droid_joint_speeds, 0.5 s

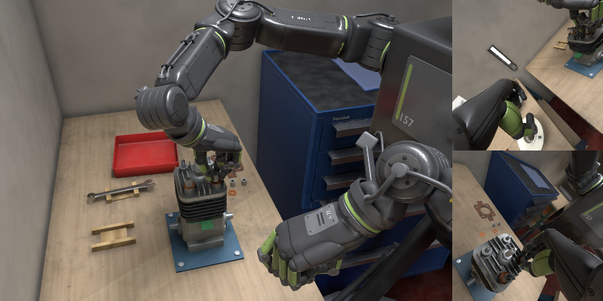R joints 102 21 -109 72 126 -113 -146, 449 -157 206, -2 -1 -100, -96 -28 2, 7, tips 15 34 125, 24 55 126, 7 57 126, -10 40 66, -21 39 60. L joints 100 54 -93 128 67 -68 57, 435 136 233, 0 0 -100, -92 39 0, 18, tips 17 -23 106, 17 -70 108, 6 -44 74, -10 -40 66, -21 -39 60. Torso joints 432. Base. Camera 666 440 706, -31 -76 -57, -93 38 0

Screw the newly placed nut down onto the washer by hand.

[0.05, 0.41, 0.00, 0.25, 0.34, 0.70, 1.23, 1.00, 0.003, 0.023, -0.009, -0.003, -0.012, -0.004, -0.002, -0.011, -0.005, 0.000, 0.000, -0.008, 0.001, 0.001, -0.005, -0.01, 0.00, 0.00, 0.01, -0.01, 0.00, 0.01, 0.81, 0.000, 0.000, 0.000, 0.000, 0.000, 0.000, 0.000, 0.000, 0.000, 0.000, 0.000, 0.000, 0.000, 0.000, 0.000, 0.003, 0.000, 0.000, 0.000]
